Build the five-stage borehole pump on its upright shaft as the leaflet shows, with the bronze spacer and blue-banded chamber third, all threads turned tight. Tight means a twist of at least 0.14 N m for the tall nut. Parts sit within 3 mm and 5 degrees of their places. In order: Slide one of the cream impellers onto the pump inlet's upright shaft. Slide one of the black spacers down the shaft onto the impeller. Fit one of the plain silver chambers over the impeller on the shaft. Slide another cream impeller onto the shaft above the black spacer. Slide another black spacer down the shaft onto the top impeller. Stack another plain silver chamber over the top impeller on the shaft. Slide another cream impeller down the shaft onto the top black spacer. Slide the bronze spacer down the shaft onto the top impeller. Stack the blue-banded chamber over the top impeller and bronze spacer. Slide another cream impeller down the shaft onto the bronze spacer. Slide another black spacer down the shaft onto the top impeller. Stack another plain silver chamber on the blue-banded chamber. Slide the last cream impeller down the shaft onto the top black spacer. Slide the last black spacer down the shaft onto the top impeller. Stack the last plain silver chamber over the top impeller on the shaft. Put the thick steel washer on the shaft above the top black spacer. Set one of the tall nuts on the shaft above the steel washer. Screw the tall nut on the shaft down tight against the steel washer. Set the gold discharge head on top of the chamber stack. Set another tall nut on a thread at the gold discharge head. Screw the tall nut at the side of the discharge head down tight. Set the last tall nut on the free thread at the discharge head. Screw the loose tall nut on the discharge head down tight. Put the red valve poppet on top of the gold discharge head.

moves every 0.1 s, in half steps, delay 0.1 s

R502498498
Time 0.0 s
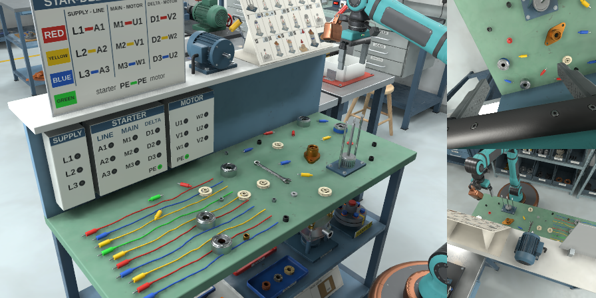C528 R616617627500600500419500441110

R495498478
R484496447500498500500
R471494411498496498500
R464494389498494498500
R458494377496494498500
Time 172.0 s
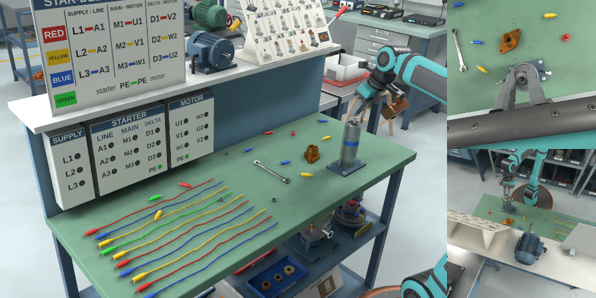C528 R613646588473591533577500564020

R502500498
R502502498
R502510498
R500516498
R500522498
R500522498
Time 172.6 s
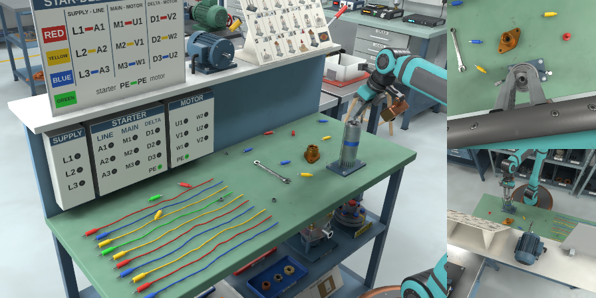C528 R613648588473591532577500564020

R502522498
R502520498
R502514498
hold
hold
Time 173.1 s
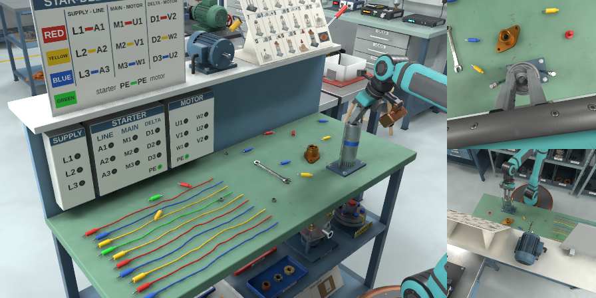C528 R613653588473591532577500564020

hold
R502498498500500500510
R502498498500500500508
hold
hold
R500482498
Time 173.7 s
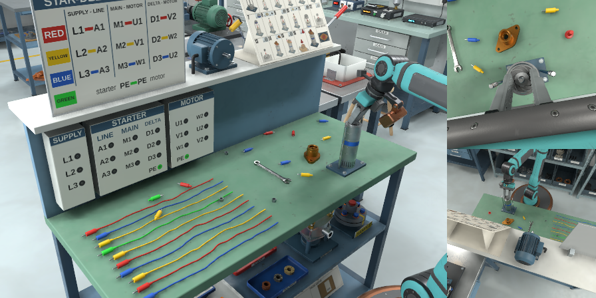C528 R614653588473591532577500564028

R500454498
R500430496500498500500
R496422494500496500500
R479436479498478498500
R449460458494450494500
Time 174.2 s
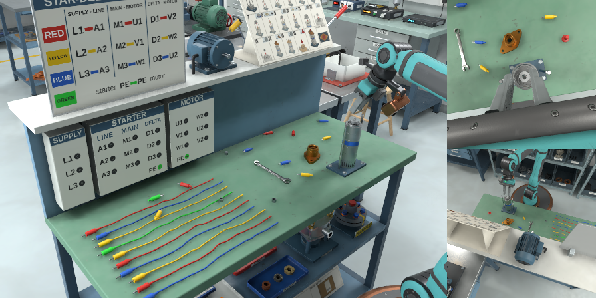C528 R613641588472591532576500565028

R426484438492426490500
R414500427492414488500
R412512423494408486500
R412522423494406486500
R412536425496408486500
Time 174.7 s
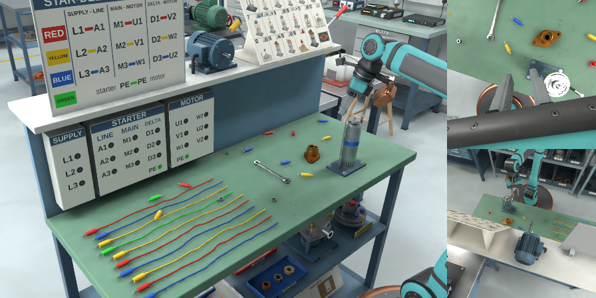C528 R594640572470595507519499598028

R414550425498408486500
R416562425500408486500
R418570427502408486500
R418574429504410486500
R418578431506410488500
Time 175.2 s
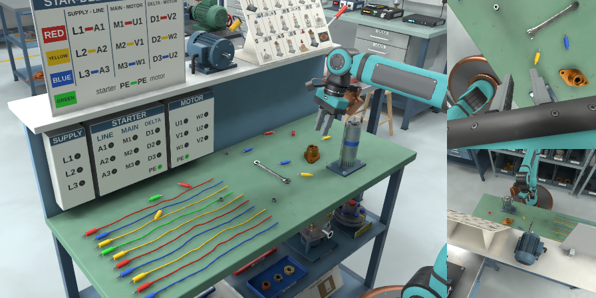C528 R577652558481598492457499590028

R418578431508410490500
R418578433510412492500
R418578433512412492500
R418578435512412494500
R418578437514412496500
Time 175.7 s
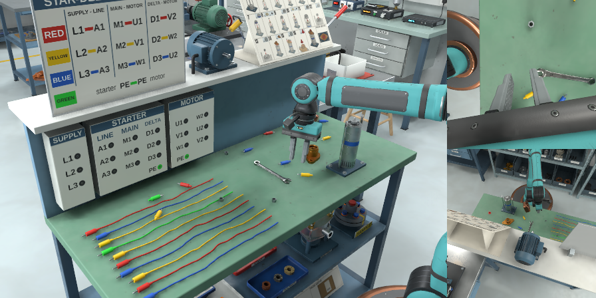C528 R558670544496600492409500541028

R420580441514416498500
R434576450510430500500
R455570464506452502500
R479554481504472502500
R492530492
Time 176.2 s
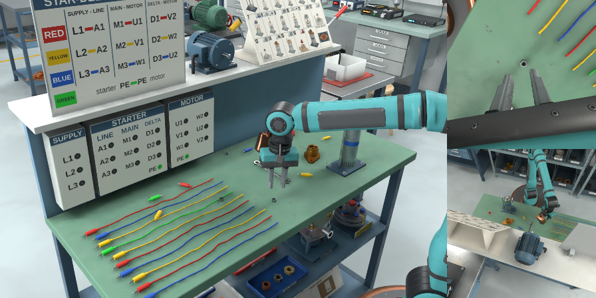C528 R543687533501600500401501488028

hold
hold
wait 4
R504498500
hold
hold
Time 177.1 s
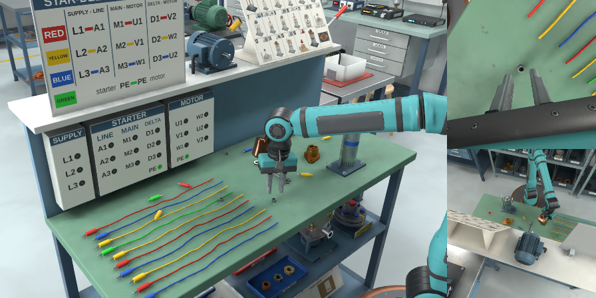C528 R542689533500600500401500485028

hold
R502514500
R502532500498502500500
R502538500
R502532500
R502526500
